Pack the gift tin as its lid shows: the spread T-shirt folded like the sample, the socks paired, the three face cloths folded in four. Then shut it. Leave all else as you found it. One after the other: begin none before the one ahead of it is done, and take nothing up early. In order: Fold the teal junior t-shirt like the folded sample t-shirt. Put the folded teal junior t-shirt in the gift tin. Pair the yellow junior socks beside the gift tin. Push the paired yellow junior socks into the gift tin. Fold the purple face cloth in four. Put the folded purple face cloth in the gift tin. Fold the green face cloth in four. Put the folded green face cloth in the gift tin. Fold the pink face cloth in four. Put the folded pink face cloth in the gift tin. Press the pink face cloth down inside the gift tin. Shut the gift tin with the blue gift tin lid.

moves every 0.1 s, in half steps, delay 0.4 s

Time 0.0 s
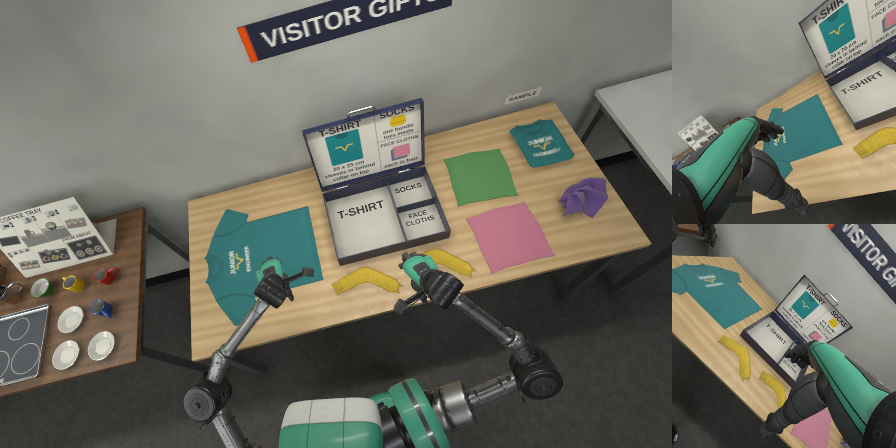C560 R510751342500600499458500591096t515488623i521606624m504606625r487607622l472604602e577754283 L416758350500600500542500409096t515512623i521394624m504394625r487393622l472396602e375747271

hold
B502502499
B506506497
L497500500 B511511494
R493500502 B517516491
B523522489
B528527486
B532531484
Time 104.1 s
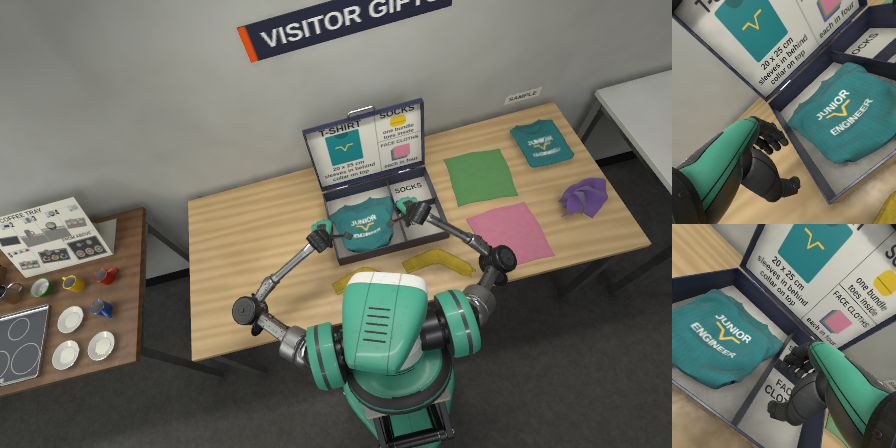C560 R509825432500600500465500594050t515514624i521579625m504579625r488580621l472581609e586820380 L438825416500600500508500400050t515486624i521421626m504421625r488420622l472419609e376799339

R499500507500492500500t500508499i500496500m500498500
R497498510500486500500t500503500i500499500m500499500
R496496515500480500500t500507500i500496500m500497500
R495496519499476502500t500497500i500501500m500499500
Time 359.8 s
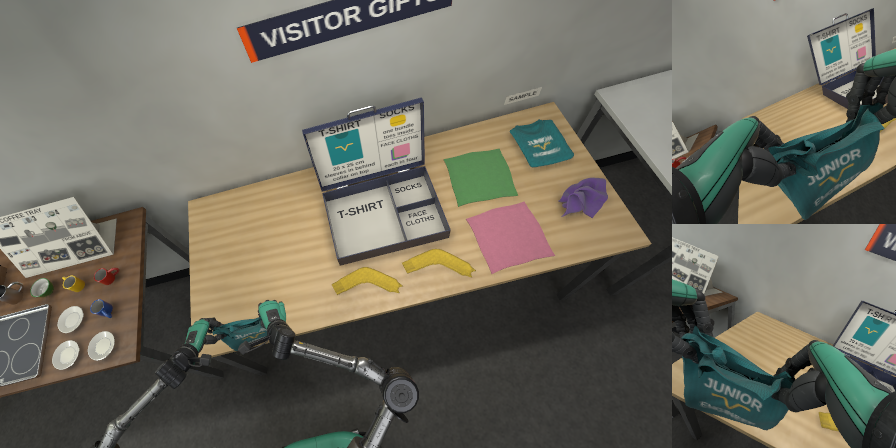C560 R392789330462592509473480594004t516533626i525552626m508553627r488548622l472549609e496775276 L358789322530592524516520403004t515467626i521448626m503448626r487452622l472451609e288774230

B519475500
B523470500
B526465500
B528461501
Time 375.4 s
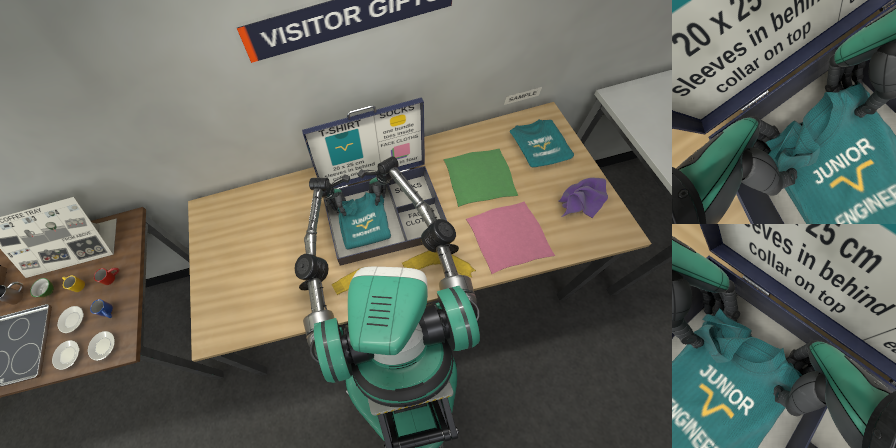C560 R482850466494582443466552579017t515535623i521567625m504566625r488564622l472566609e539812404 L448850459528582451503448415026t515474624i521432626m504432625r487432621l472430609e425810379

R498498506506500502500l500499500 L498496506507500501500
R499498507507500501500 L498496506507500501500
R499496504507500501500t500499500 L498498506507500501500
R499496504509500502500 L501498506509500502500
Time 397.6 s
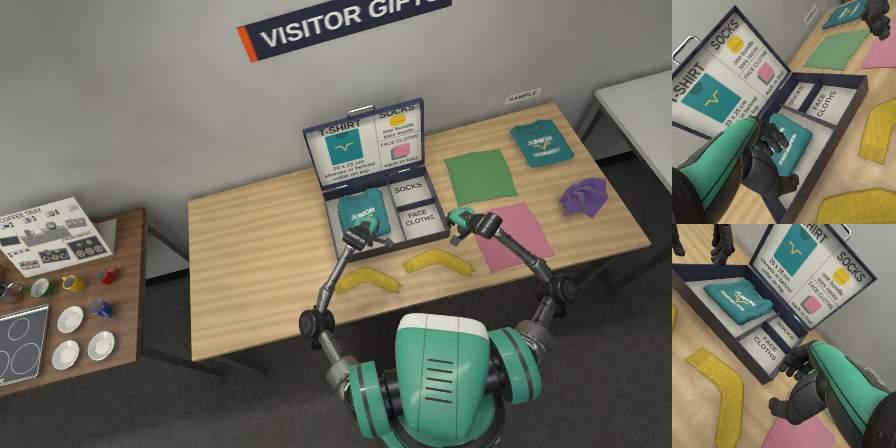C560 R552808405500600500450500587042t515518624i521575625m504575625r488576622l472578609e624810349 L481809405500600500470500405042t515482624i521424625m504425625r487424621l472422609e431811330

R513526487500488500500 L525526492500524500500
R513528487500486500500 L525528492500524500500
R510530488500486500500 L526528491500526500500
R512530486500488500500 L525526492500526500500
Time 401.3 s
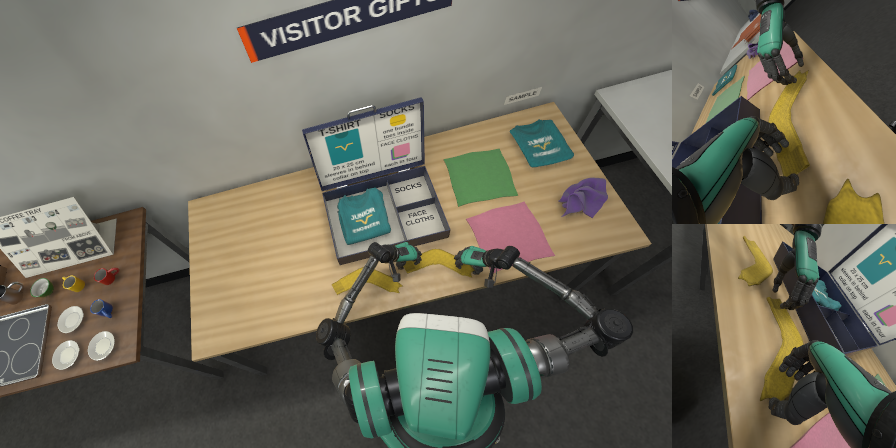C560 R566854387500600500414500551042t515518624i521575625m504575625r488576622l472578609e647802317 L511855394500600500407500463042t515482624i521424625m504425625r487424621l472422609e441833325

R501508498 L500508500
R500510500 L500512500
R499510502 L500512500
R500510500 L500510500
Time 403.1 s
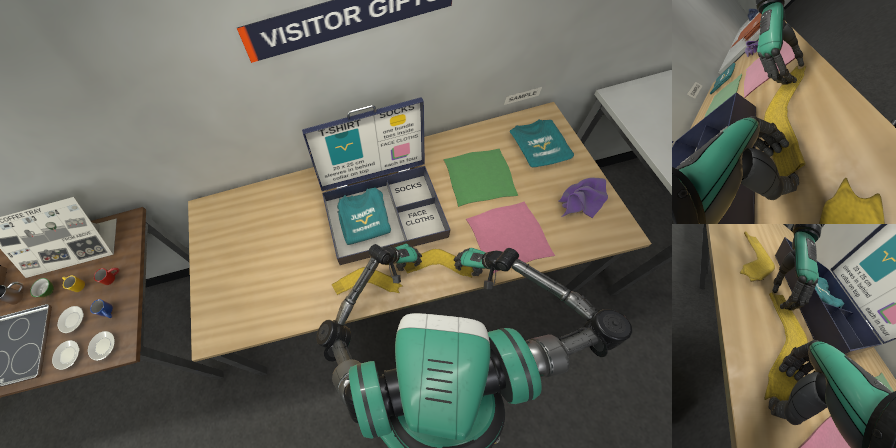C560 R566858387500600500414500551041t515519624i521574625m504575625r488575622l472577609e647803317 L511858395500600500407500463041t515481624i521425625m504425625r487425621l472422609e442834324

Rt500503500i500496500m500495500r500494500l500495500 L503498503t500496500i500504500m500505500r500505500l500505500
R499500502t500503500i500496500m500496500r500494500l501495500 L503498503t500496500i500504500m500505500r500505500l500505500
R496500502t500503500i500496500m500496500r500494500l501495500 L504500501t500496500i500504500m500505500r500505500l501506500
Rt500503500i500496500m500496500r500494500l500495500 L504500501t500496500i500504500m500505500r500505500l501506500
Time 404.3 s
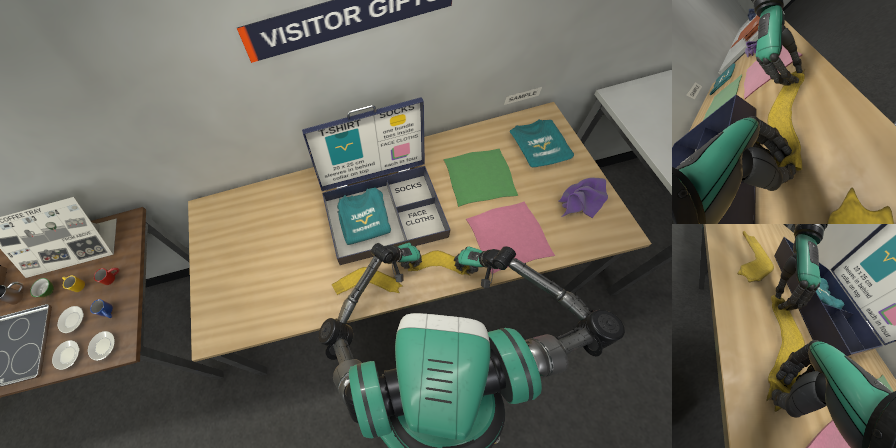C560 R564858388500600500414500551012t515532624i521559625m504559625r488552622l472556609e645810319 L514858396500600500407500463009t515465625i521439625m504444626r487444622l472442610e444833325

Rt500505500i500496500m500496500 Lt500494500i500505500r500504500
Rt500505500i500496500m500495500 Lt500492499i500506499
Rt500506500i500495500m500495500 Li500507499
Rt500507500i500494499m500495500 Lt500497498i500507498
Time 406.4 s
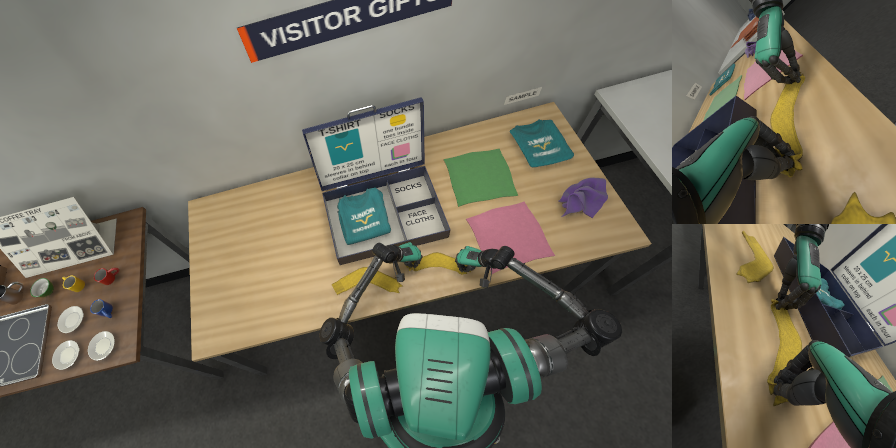C560 R563858389500600500414500551000t515539626i521551626m505550626r488547622l472549609e645811319 L515858396500600500407500463000t515457625i523446627m502452625r487453622l472451610e444833326

R483456496 L490456497
R478462495 L485462496
R471468494 L478468495
R464472493 L470470493
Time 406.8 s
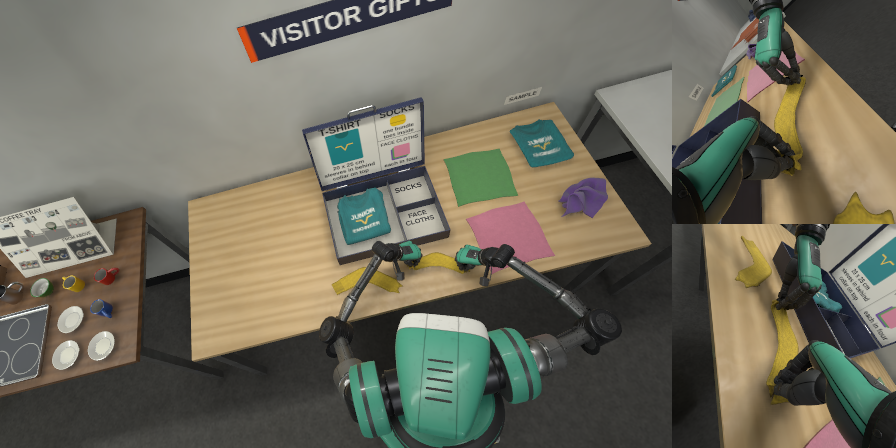C560 R562852389500600500414500551000t515540626i521551626m505550626r488547622l472549609e644811321 L514852396500600500407500463000t515456625i523446627m502452625r487453622l472451610e444831327

R455474494 L458474488e466490490
R450476492 L449478486
R445482491 L443482487500500500500
R445486491 L442484485
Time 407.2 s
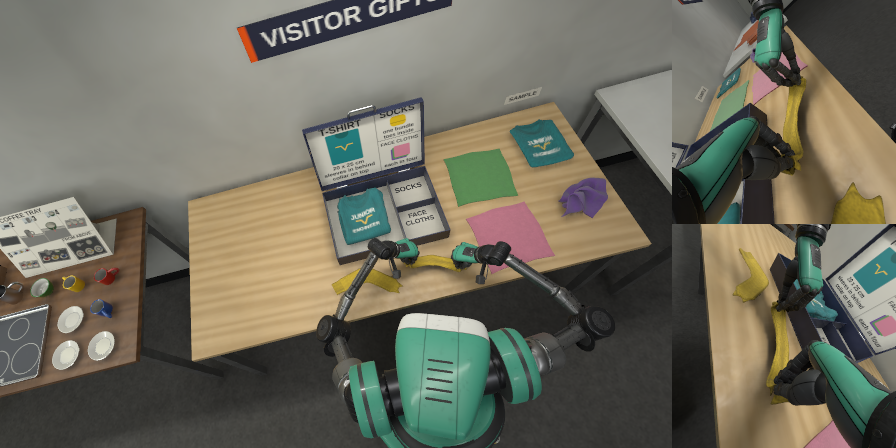C560 R556845387500600500414500551000t515540626i521551626m505550626r488547622l472549609e641815325 L510845395500600500407500463000t515456625i523446627m502452625r487453622l472451610e441829327

R447492492 L445492485
R448494493 L446496486
R448498493500498503500 L448498488500498500500
R450500492500496503500 L448500488500496500500
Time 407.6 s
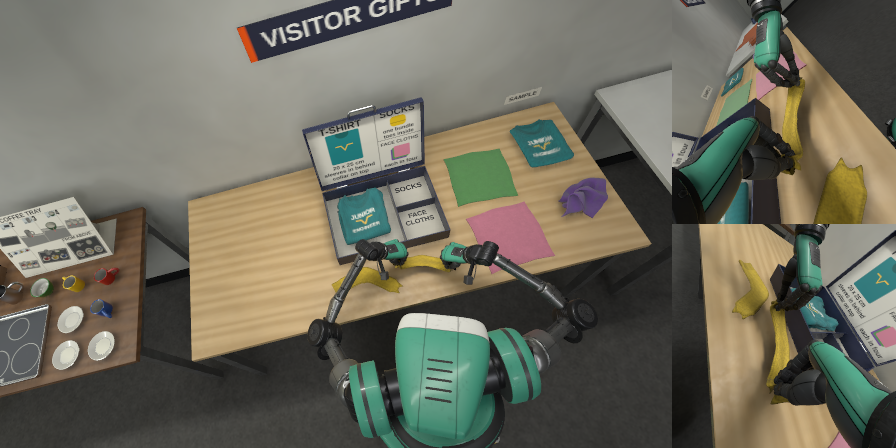C560 R545841386500600500414500550000t515540626i521551626m505550626r488547622l472549609e633822333 L498841392501600500407501463000t515456625i523446627m502452625r487453622l472451610e433828323

R448500491500496500500 L446500489
R447500492500496500500 L446500489499496502500
R445502494 L445500488
R445502494500498500500 L446500486500496500500
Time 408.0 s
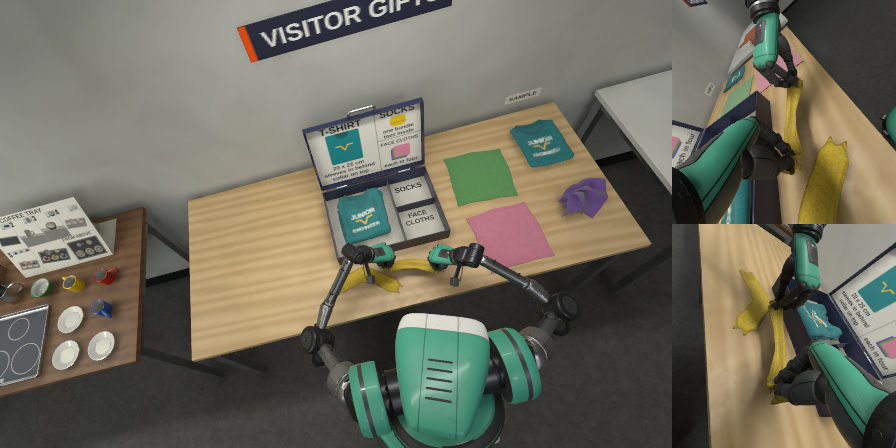C560 R533840384499600500413499549000t515540626i521551626m505550626r488547622l472549609e625826340 L487840389501600501408501462000t515456625i523446627m502452625r487453622l472451610e427828318

R447500492500496500500 L445500488500496500500
R445500491502496501500 L446502486500496500500
R447502492502496501500 L445502488
R448502493 L448502488498496499500
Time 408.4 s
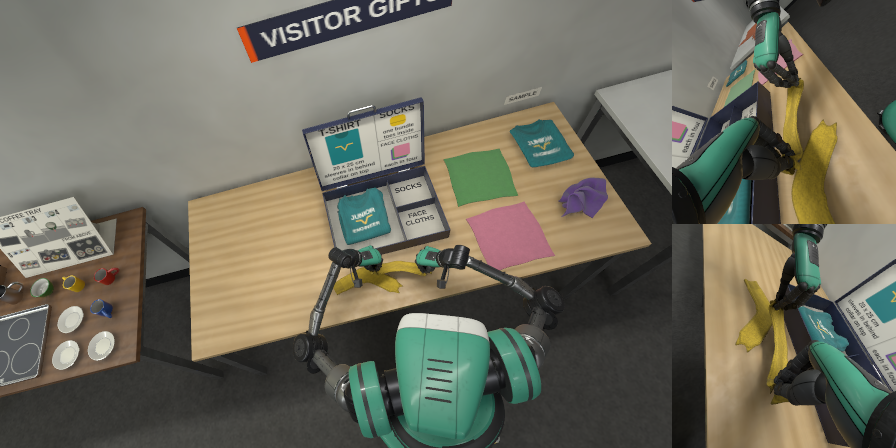C560 R522840383500600499412500547000t514540626i521551626m505550626r488547622l472549609e615829346 L476840387500600501409501459000t515456625i523446627m502452625r487453622l472451610e421828312

R450502492500496500500 L449502489
R450500492 L451502487499496502500
R452502492500496500500 L452502489
R455504491 L454502490500496500500
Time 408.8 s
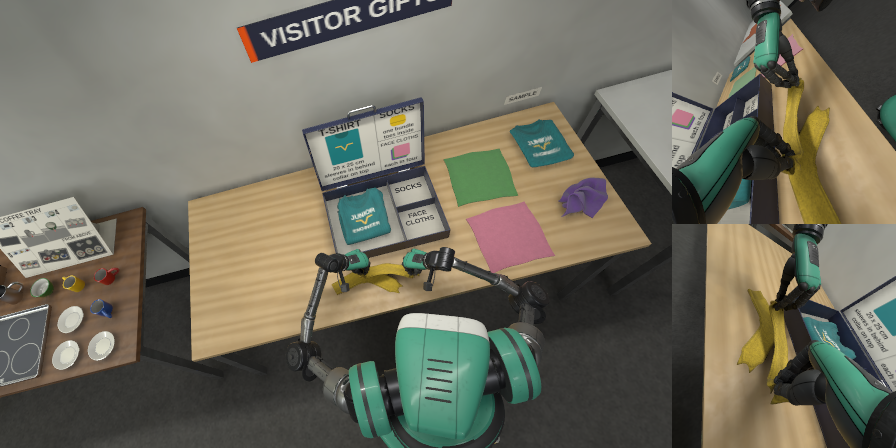C560 R511841381500600500410500545000t514540626i521551626m505550626r488547622l472549609e606831350 L464841384501600501410501457000t515456625i523446627m502452625r487453622l472451610e416827305

R458506491502498501500 L456508490
R461512491 L459512489
R468520492 L468520492
R474526491 L475526492
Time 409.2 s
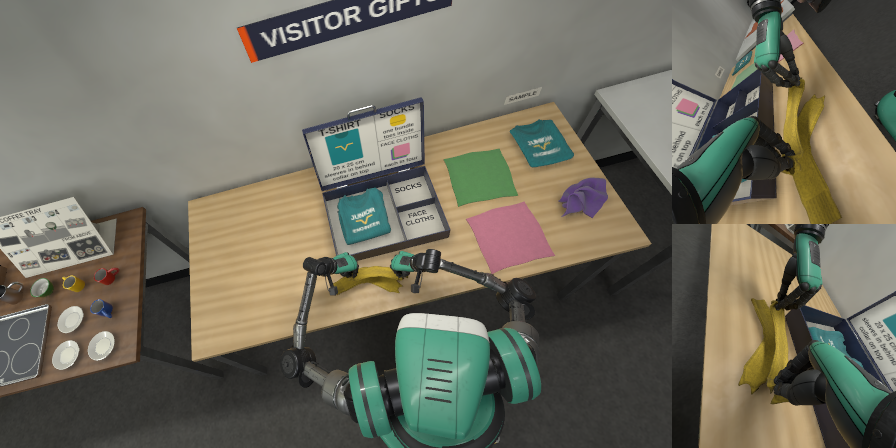C560 R500841379500600500409500542000t514540626i521551626m505550626r488547622l472549609e597832354 L454841382501600500411501454000t515456625i523446627m502452625r487453622l472451610e412826300

R482524493 L482524493
R488518495 L488516495
R494508498 L494508498
hold
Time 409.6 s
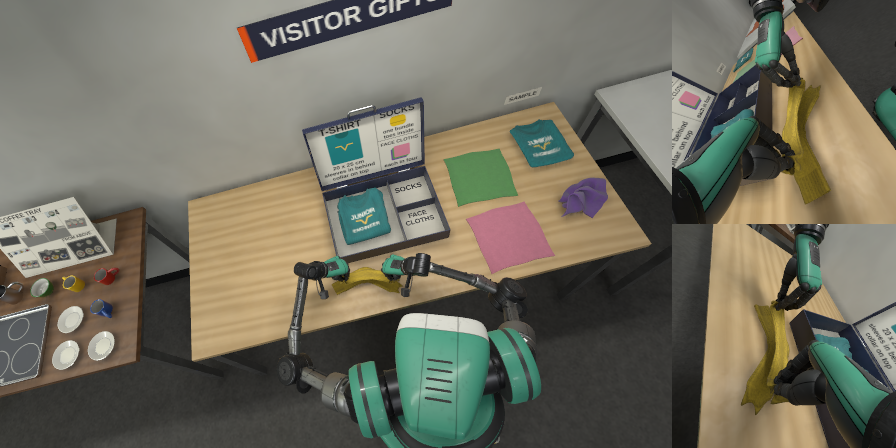C560 R493845377500600500409500542000t514540625i521551626m505550626r488547622l472549609e591833354 L447845380501600500411501454000t515456625i523446627m502452625r487453622l472451610e410826295

L500500500
hold
hold
R500504500 L500502500
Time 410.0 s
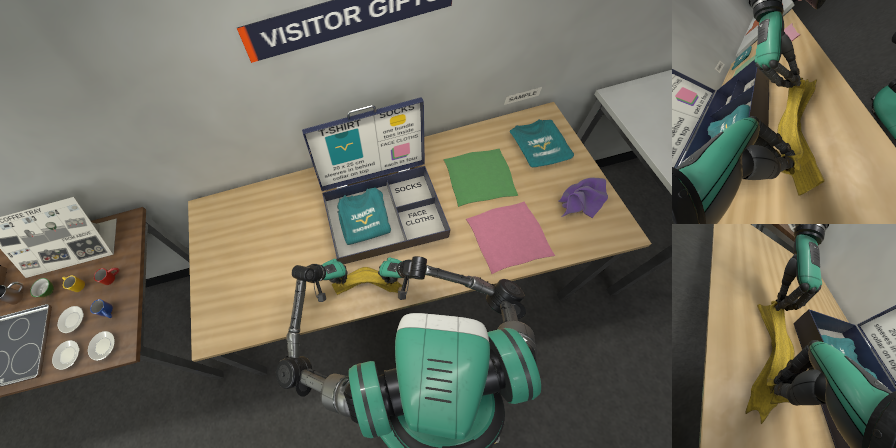C560 R491848377499600500409499542000t514540625i521551626m505550626r488547622l472549609e590834353 L445848379501600500411501454000t515456625i523446627m502452625r487453622l472451610e410827294

R500508500 L500506500
R500512503 L500510503
R500512503 L500514503
R500516500 L500516500
R501518498 L498518499
R503518497 L498518496
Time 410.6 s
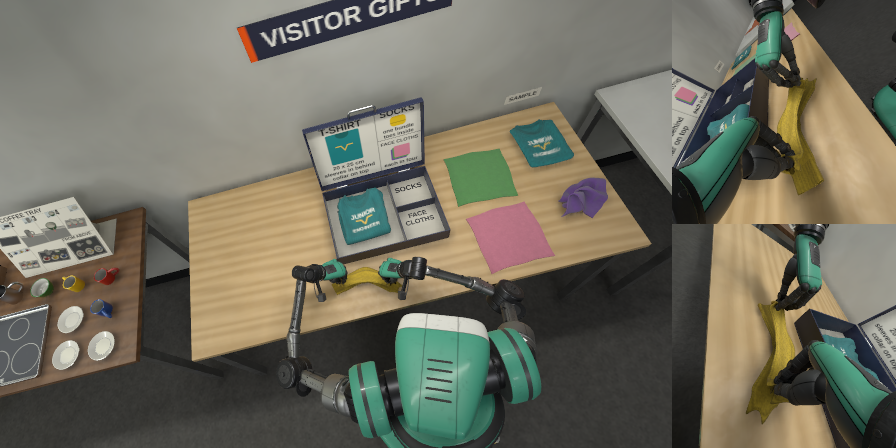C560 R491849377499600500409499542000t514540625i521551626m505550626r488547622l472549609e591835353 L445849379501600500411501454000t515456625i523446627m502452625r487453622l472451610e410827294

R504516493 L499518494
R504514493 L501514493
R504512493 L499512492
R502508491 L498508493
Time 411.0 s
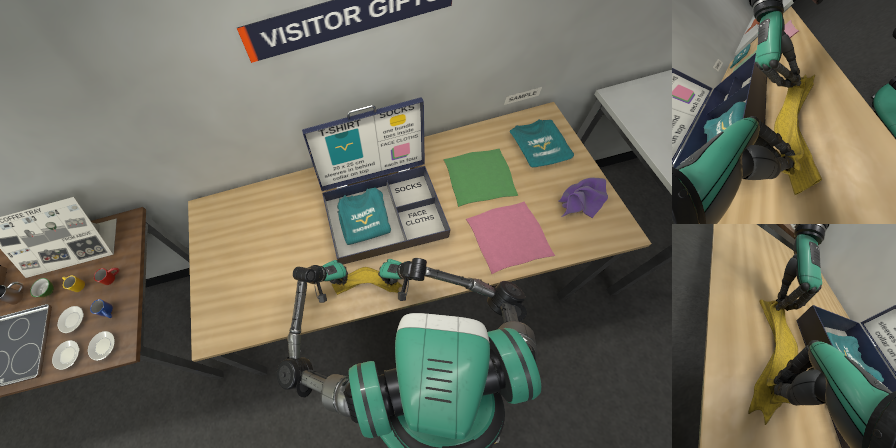C560 R492853377499600500409499542000t514540625i521551626m505550626r488547622l472549609e592836352 L445853379501600500411501454000t515456625i523446627m502452625r487453622l472451610e410828293

R504506493 L499504494
R503504497498500499500
hold
L500500500
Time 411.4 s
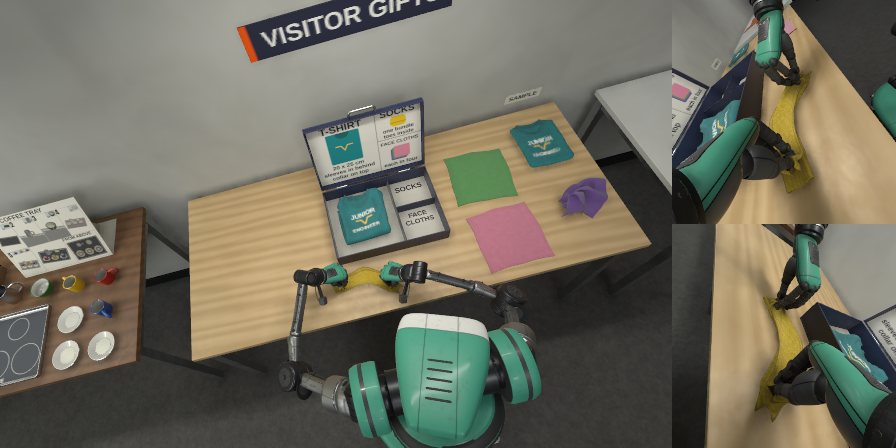C560 R492855375499600500409499542000t514540625i521551626m505550626r488547622l472549609e593838350 L445855378501600500411501454000t515456625i523446627m502452625r487453622l472451610e410829291

hold
hold
R501498498t504534483i498482492 Lt504468484i496519491l500499500
Rt503522490i499493497m499499498r499507501l498506501 L498500499t502481491i497509496m502501498r500493501l498493501
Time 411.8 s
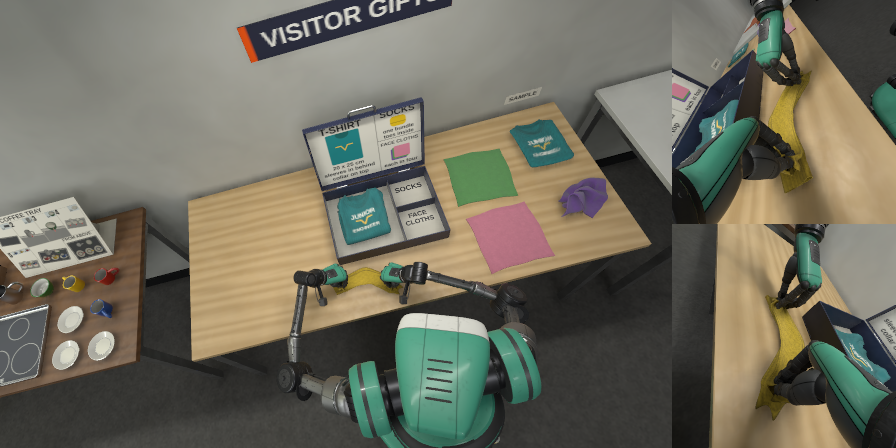C560 R492856375500600500409500542000t514540625i521551626m505550626r488547622l472549609e593838350 L445856377501600500411501454000t515456625i523446627m502452625r487453622l472451610e410829290

R504500498t501498498i500510501m499509499r499520502l498516502 L497498497t501506499i499491500m501486501r499484501l498483501
Rt501481499i500520500m499522501r499528501l500522501 L497498497t501520500i499482499m501479501r499475501l500477500
R504500498t501475500i500522499m500519500r501519500l502521499 L497498497t500527500i499482499m501477500r500483500l502479499
Rm500513500r501507498 L496500499t499522500i499486499r502492499
R503498497t500492500m500508499r501503498l501507499 L496500499t499510500m501492499r501494499l501494499
R503498497i500502500m500505500 Li500498500m500498500
R504500498 L497498497
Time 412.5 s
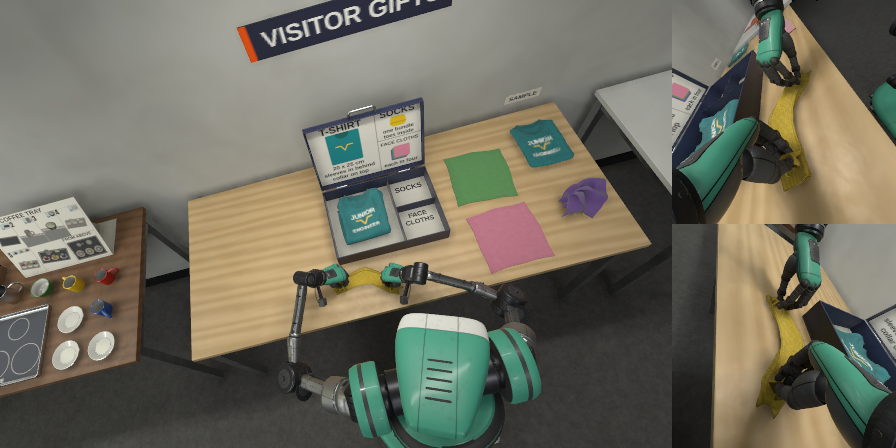C560 R493856375500600500409500542018t515531624i521564626m504565626r487570624l471568611e594838350 L444856377501600500411501454017t516467624i521434626m503436626r486433623l471432610e409829290

R504500498
L497500497i500501500
R503500497
L497500497
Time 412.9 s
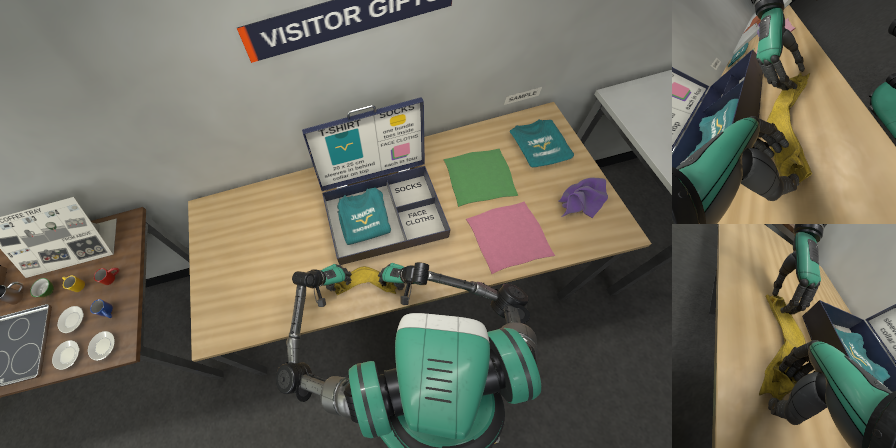C560 R494856374500600500409500542043t515518624i521576625m504575625r488575621l472578610e595838350 L443856377501600500411501454043t515482624i521424625m504425625r487425622l472423609e409829289

R504500498
L497498497
R504498498 Le495492496
hold
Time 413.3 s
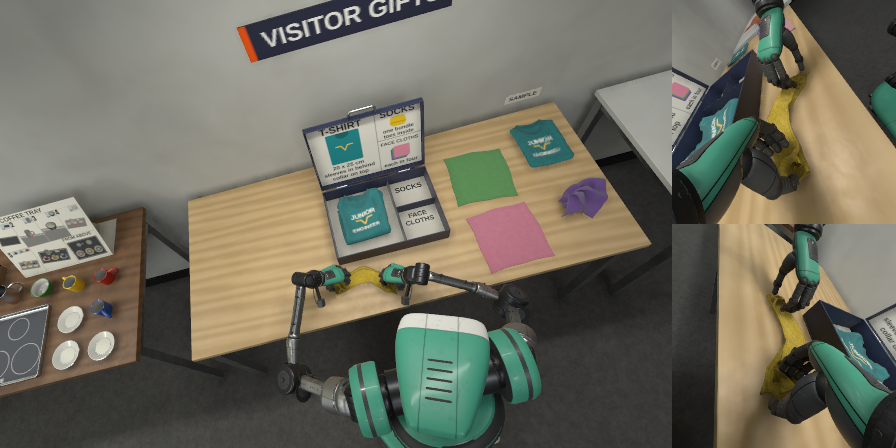C560 R494856374500600500409500542043t515518624i521576625m504576625r488576621l472578610e595838349 L443856376501600500411501454042t515482624i521425626m504425625r487424622l472422609e409829289

hold
hold
R501492498 L498492499
R504484498 L497484497
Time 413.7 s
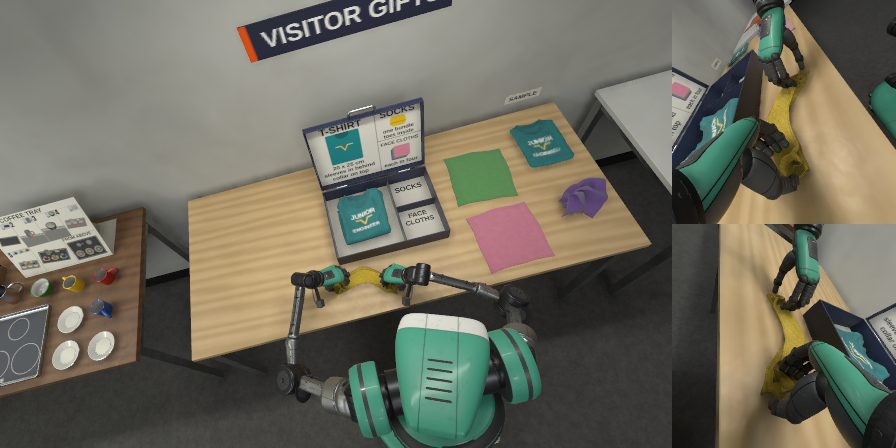C560 R495856374500600500409500542043t515518624i521576625m504576625r488576621l472578610e596838349 L442856376501600500411501454042t515482624i521425626m504425625r487424622l472422609e408827288

R505474497 L494476495
R507468498 L493470496
R508468496502500504500 L490466497500498500500
R510472498503500505500 L487466497500496500500
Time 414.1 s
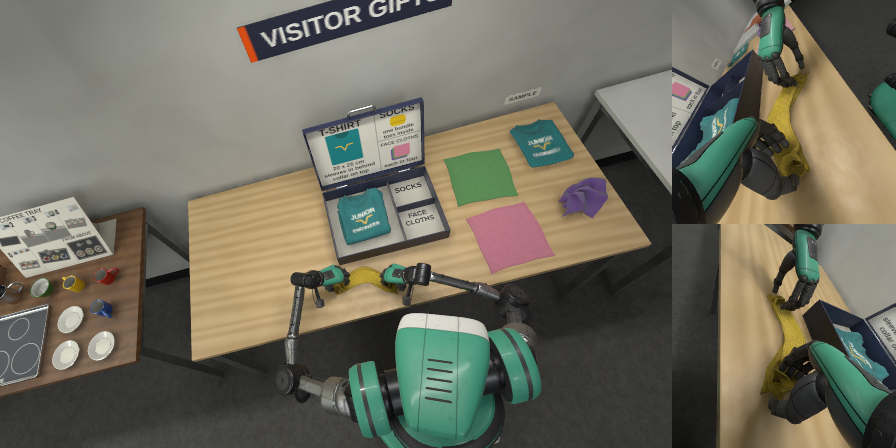C560 R495854373500600500409500542043t515518624i521576625m504576625r488576621l472578610e596837350 L442854376501600500411501454042t515482624i521425626m504425625r487424622l472422609e408827288

R511476496505500509500 L484466497500496500500
R511478496505500512500 L483466499500496500500
R513482497507500514500 L480468499500496500500
R511484499507500514500 L479470501500494500500
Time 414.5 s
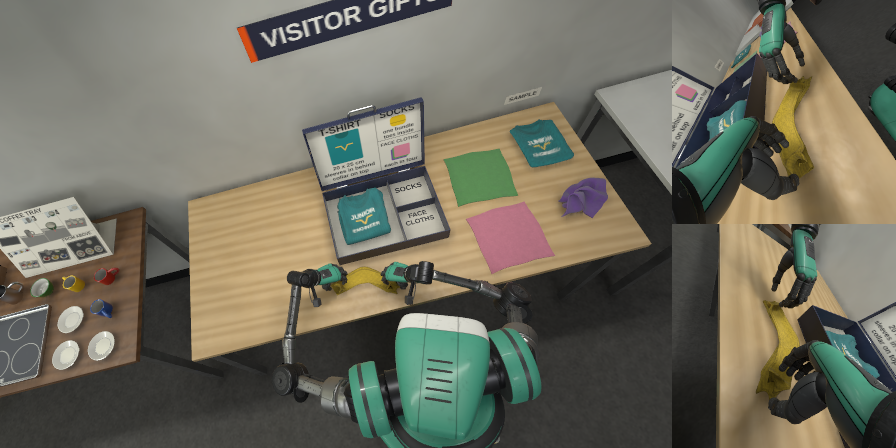C560 R497848373497600501409497542043t515518624i521576625m504576625r488576621l472578610e597836350 L440848375501600500412501453042t515482624i521425626m504425625r487424622l472422609e407825288

R511486499507502514500 L477472502500494500500
R510488498506502515500 L476474504500494500500
R510492498505500512500 L475476505
R508496499505500509500 L478480505499496502500
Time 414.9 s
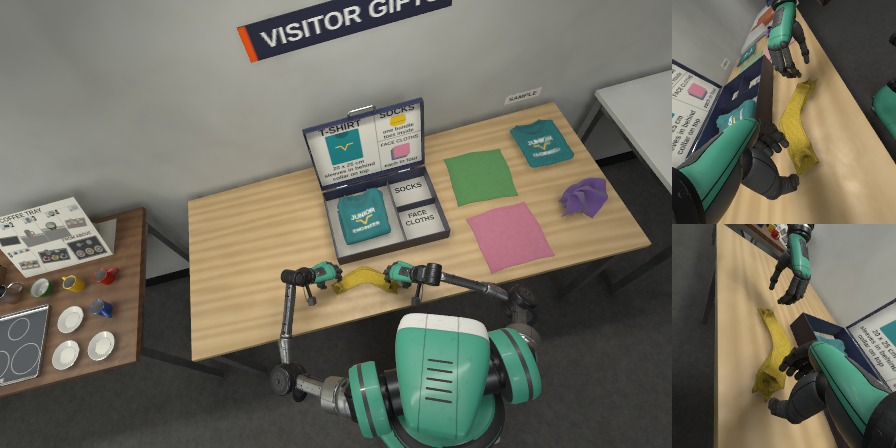C560 R499844373488599506410487542043t515518624i521576625m504576625r488576621l472578610e603836348 L436841375501600501414501450042t515482624i521425626m504425625r487424622l472422609e406822289

R506498499504500508500 L485488503
R504500501503500505500 L489492504500498500500
R503500500 L493496502
hold
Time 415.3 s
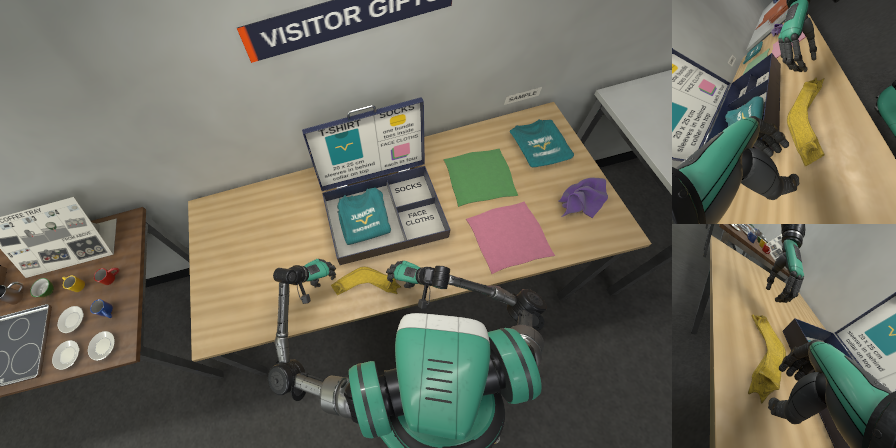C560 R501842373479597510412477542043t515518624i521576625m504576625r488576621l472578610e608838344 L431836376501600500415501447042t515482624i521425626m504425625r487424622l472422609e405820290

hold
hold
R496502499498500499500
R490504499497500497500
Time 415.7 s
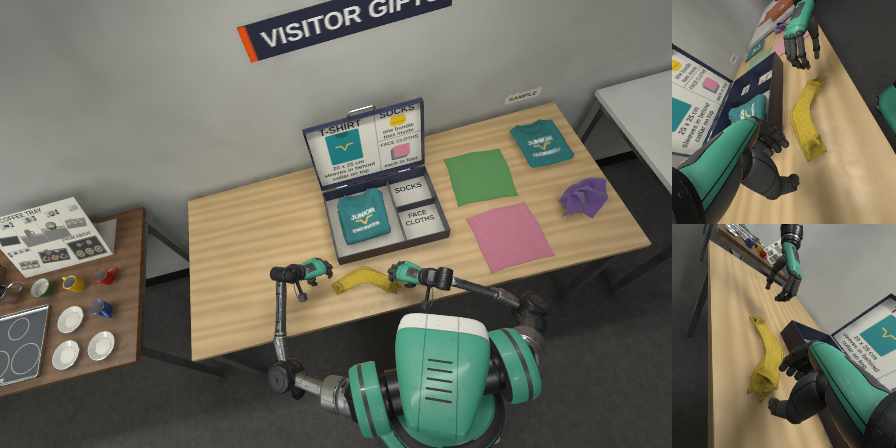C560 R501842373477597511413474541043t515518624i521576625m504576625r488576621l472578610e610838342 L429835377501600500416501446042t515482624i521425626m504425625r487424622l472422609e405820290

R486508501497500495500
R483512502496500492500
R482514500495500491500
R482516500496500489500
R482520500496500489500 L501498498
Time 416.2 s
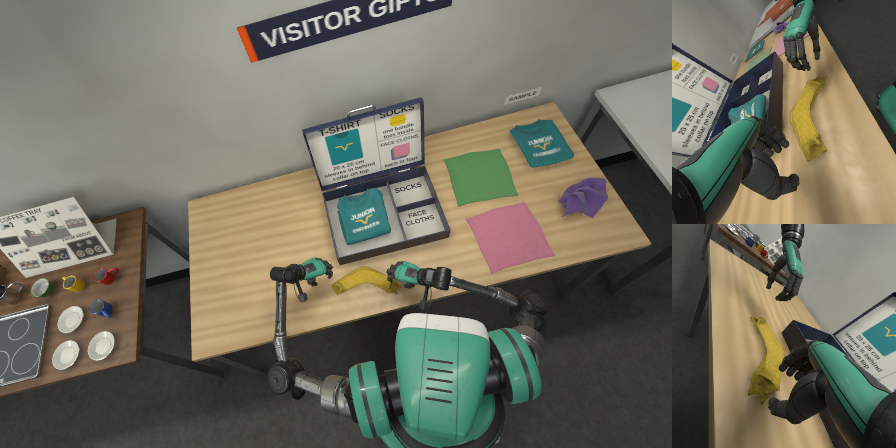C560 R500843373479597510412477542043t515518624i521576625m504576625r488576621l472578610e607838344 L429835377501600500416501446042t515482624i521425626m504425625r487424622l472422609e405820290

R485520503495500491500
R487522503495500491500
R490522502495500491500
R493520502496500492500
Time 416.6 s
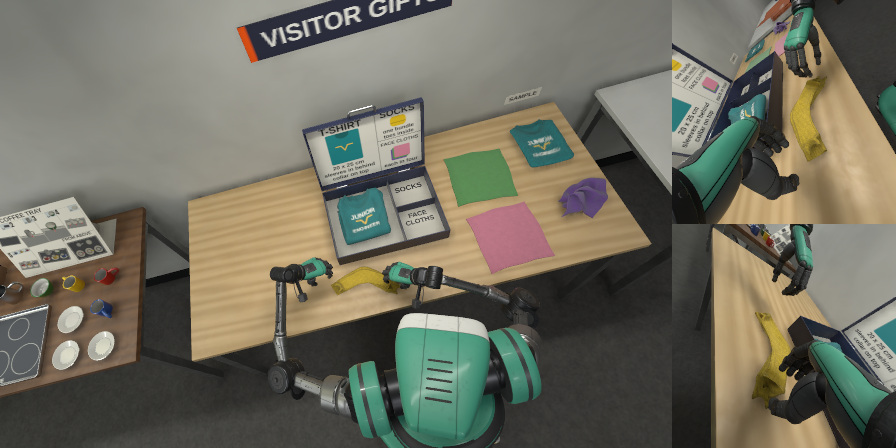C560 R496847373486599506411485542043t515518624i521576625m504576625r488576621l472578610e601838347 L429835377501600500416501446042t515482624i521425626m504425625r487424622l472422609e405820290

R496516502496500492500
R497514503
R499510502498500496500
hold
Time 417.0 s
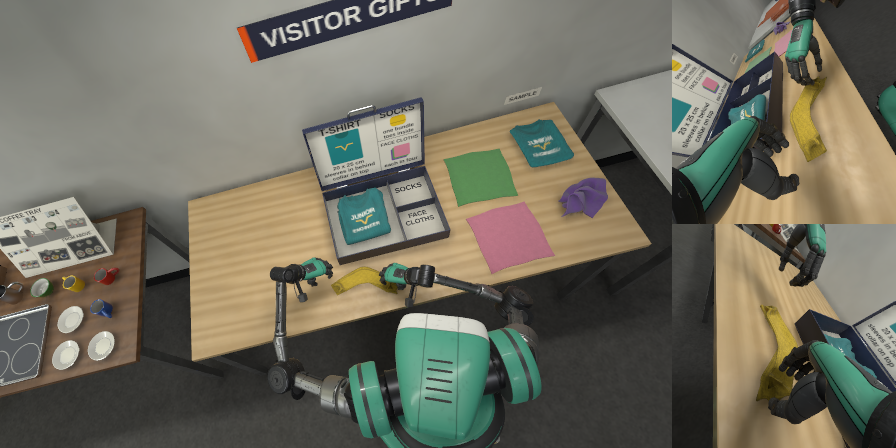C560 R494852373493600503410493542043t515518624i521576625m504576625r488576621l472578610e597839348 L429835376501600500416501446042t515482624i521425626m504425625r487424622l472422609e405820290

R500500500
hold
hold
R500504500
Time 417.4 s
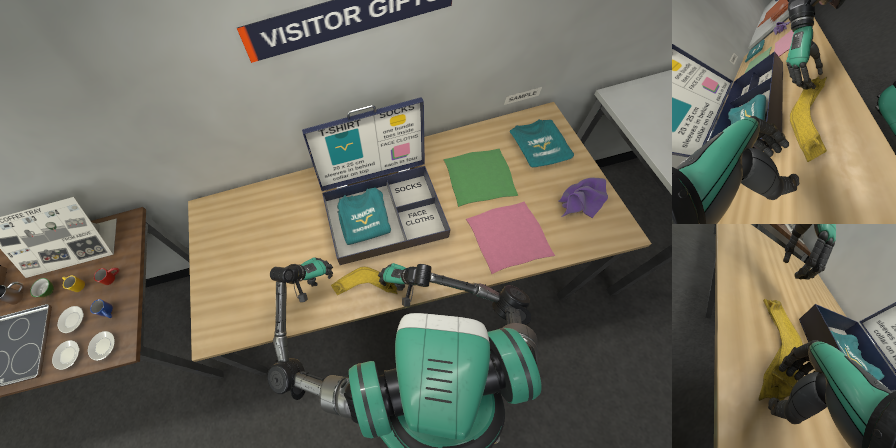C560 R494854374496600501410496543043t515518624i521576625m504576625r488576621l472578610e595838349 L429835376501600500416501446042t515482624i521425626m504425625r487424622l472422609e405820290

R500510500e504498501
R500512500
R500510500
R501510498
R501510498
R501508498
